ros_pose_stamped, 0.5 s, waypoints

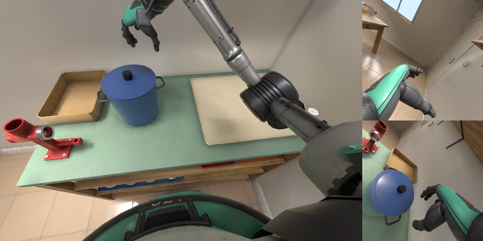R 565 20 323, 34 -10 -94, 47 88 8, 65, tips 15 7 125, 24 86 125, 7 87 125, -10 40 66, -22 39 59. L 276 613 255, 83 46 -33, 48 -88 -1, 96, tips 15 12 123, 21 -106 124, 4 -106 125, -13 -107 122, -28 -104 102. Base. Camera 104 -13 542, 56 -11 -82, -18 -98 1
right_pose: {position: {x: 0.5647, y: 0.0201, z: 0.3233}, orientation: {x: 0.247, y: 0.952, z: -0.007, w: 0.180}}
right_gripper: {position: 0.0647}
right_thumb: {thumb_x: 0.0151, thumb_y: 0.0069, thumb_z: 0.1247}
right_index: {index_x: 0.0236, index_y: 0.0865, index_z: 0.1253}
right_middle: {middle_x: 0.0066, middle_y: 0.0868, middle_z: 0.1255}
right_ring: {ring_x: -0.0099, ring_y: 0.0404, ring_z: 0.0660}
right_little: {little_x: -0.0216, little_y: 0.0395, little_z: 0.0591}
left_pose: {position: {x: 0.2764, y: 0.6130, z: 0.2552}, orientation: {x: -0.789, y: -0.201, z: -0.561, w: 0.149}}
left_gripper: {position: 0.0960}
left_thumb: {thumb_x: 0.0150, thumb_y: 0.0120, thumb_z: 0.1231}
left_index: {index_x: 0.0211, index_y: -0.1057, index_z: 0.1242}
left_middle: {middle_x: 0.0040, middle_y: -0.1062, middle_z: 0.1253}
left_ring: {ring_x: -0.0126, ring_y: -0.1069, ring_z: 0.1215}
left_little: {little_x: -0.0281, little_y: -0.1044, little_z: 0.1022}
base: {forward: 0.0000, left: 0.0000, turn_left: 0.000}

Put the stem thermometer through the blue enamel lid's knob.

right_pose: {position: {x: 0.5907, y: -0.1619, z: 0.2433}, orientation: {x: 0.397, y: 0.909, z: 0.068, w: 0.101}}
right_gripper: {position: 0.0646}
right_index: {index_x: 0.0236, index_y: 0.0863, index_z: 0.1253}
right_middle: {middle_x: 0.0066, middle_y: 0.0869, middle_z: 0.1255}
right_ring: {ring_x: -0.0099, ring_y: 0.0404, ring_z: 0.0654}
right_little: {little_x: -0.0214, little_y: 0.0395, little_z: 0.0591}
left_pose: {position: {x: 0.2764, y: 0.6129, z: 0.2557}, orientation: {x: -0.789, y: -0.201, z: -0.562, w: 0.149}}
base: {forward: 0.0000, left: 0.0001, turn_left: 0.000}
